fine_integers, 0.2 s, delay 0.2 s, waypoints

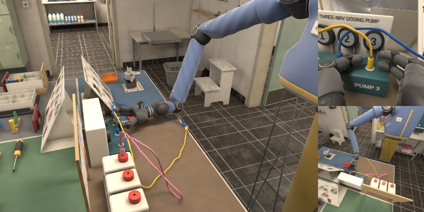R 809 -490 87, 99 12 0, 12 -99 3, 35, tips 0 -30 159, 15 28 160, -15 28 160. Base. Camera 900 581 764, -26 -83 -49, -96 29 0
80921,-49019,8730,-21756,-1666,-21760,3509,0,-2962,15874,1517,2802,15980,-1517,2792,15994,0,0,0

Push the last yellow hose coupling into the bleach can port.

79551,-49172,9069,-21717,-1620,-21778,3459,0,-3005,15907,1517,2837,15990,-1517,2838,16012,37,48,-6
